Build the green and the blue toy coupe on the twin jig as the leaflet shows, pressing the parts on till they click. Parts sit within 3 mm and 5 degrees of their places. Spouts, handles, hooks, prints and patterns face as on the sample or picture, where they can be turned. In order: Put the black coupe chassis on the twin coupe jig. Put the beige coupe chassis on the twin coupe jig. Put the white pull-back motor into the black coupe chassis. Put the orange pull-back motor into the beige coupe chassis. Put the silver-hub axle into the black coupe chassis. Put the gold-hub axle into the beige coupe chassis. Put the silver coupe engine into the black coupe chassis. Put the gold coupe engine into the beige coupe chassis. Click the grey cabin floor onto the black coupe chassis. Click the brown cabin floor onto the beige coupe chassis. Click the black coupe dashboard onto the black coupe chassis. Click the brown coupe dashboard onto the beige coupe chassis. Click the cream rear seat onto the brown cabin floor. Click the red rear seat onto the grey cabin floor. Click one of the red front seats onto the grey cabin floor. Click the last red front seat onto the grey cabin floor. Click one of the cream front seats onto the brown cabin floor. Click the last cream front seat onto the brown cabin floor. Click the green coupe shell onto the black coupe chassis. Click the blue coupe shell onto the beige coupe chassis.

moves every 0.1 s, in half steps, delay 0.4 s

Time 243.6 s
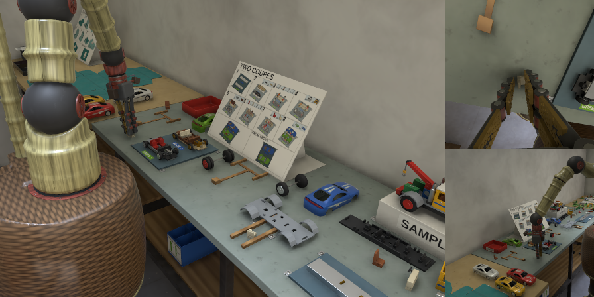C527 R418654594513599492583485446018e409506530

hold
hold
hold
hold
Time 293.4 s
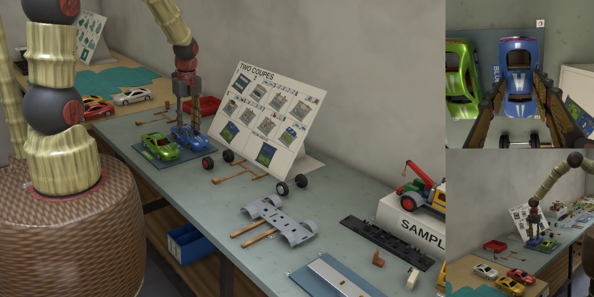C527 R475644579500600501580499560045e439500513

R498524496
R498518496
R500510498
R500502498
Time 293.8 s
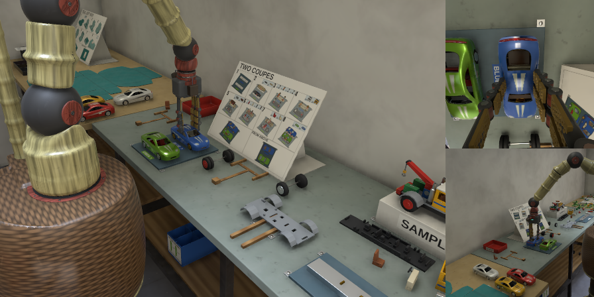C527 R475644579500600500580499560045e440500514

R500498498
R500494498
hold
hold
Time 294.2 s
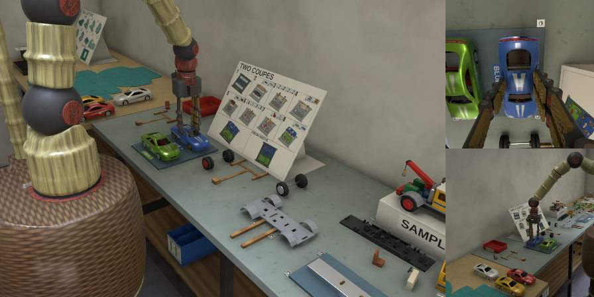C527 R475644579500600500580500560045e440500514

R498494496500500500500
hold
hold
hold
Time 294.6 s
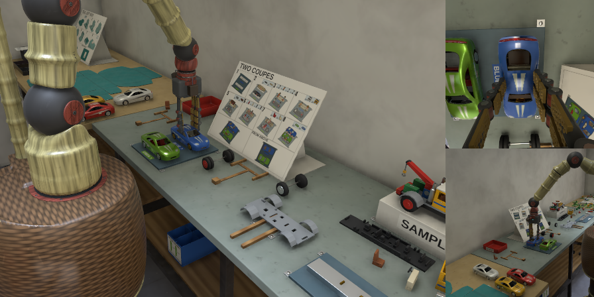C527 R475644579500600501580499560045e439500513

R498496496500500500512
hold
hold
hold
hold
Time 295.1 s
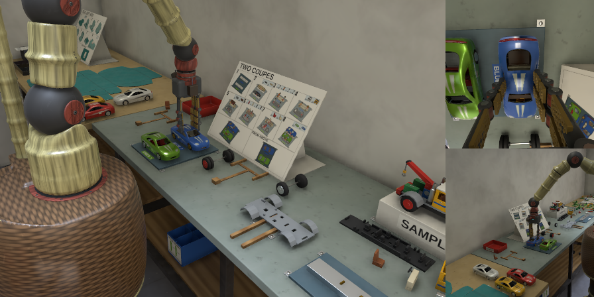C527 R475644579500600501580499560045e439499513

hold
hold
hold
R500494498
R502484500
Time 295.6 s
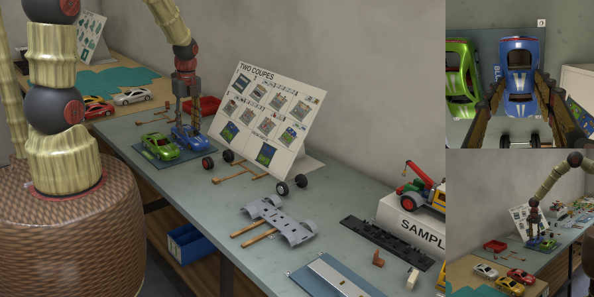C527 R475644578500600501580499560056e439499513

R502472500502498502500
R500460500
R498450496
R496442496
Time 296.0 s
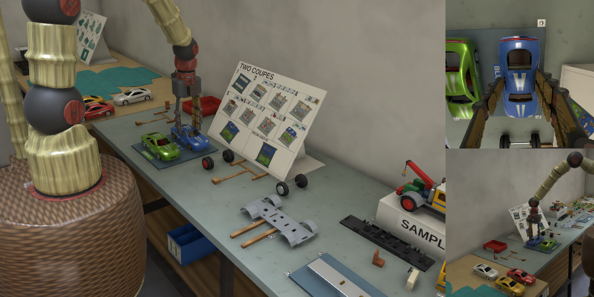C527 R475644578500600500580500560057e439499513

R491430491
R476416481
R465408472
R458420467
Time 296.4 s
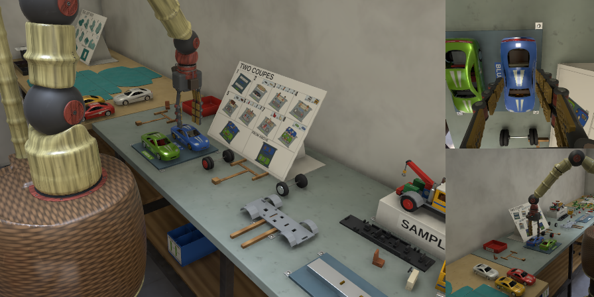C527 R475637579499600501579500561057e438496510

R459440467
R461460469
R465472472
R472480479
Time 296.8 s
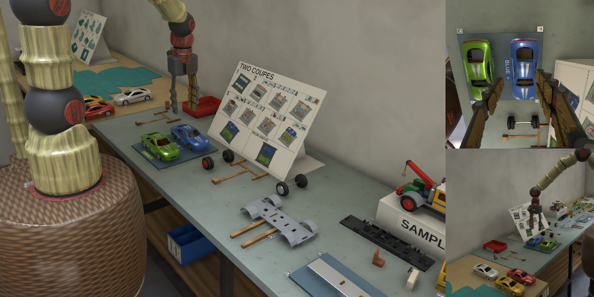C527 R472624577500600501579499561057e432489500

R480486484
hold
hold
hold
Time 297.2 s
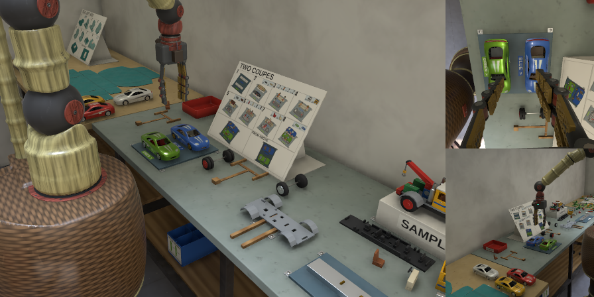C527 R463613570500600502579499561057e425484491

hold
hold
hold
hold
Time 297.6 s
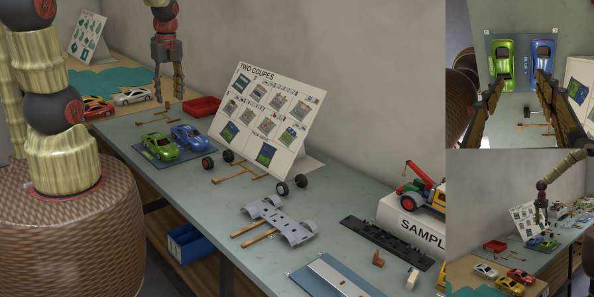C527 R461611569500600501579500561057e424483489

hold
hold
hold
hold
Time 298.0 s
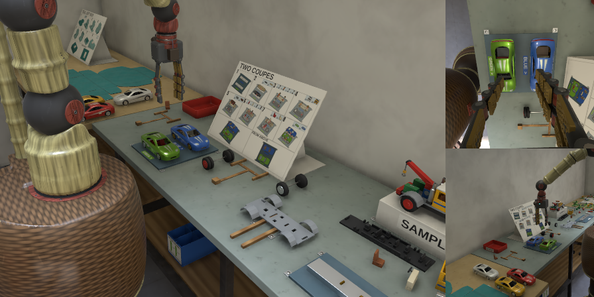C527 R461611569499600501579500561057e424483489

hold
hold
hold
hold
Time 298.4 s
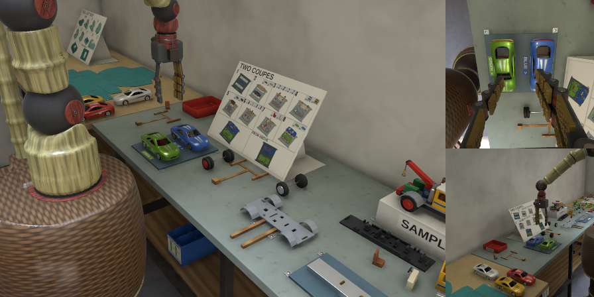C527 R461611569499600501579500561057e424483489

done
